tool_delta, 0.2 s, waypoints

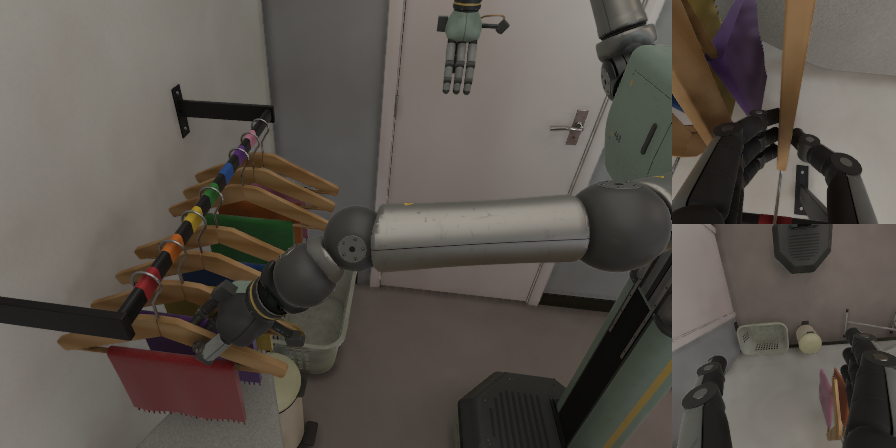R 287 339 1036, 0 100 0, -16 0 -99, 126, tips 0 -75 145, 23 74 147, 0 74 147, -23 74 147. L -196 525 410, -69 71 16, -18 4 -98, 6, tips 0 14 145, 23 -9 147, 0 -10 147, -23 -10 146. Base. Camera 1729, 0 60 80, 100 0 0

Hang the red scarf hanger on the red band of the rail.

R501500500 L502499502500500500494t500501500i500499500m500499500r500499500 B500500500
